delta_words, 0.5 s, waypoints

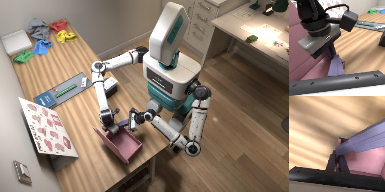R -249 1132 516, -5 100 4, 73 7 -68, 12. L -212 1072 539, -84 54 1, 1 0 100, 0. Base. Camera 1157, -2 81 59, 100 3 0

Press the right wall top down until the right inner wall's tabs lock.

R left 1 down 1 near 1 close 4 L right 3 down 19 near 2 tipright 2 B500500500
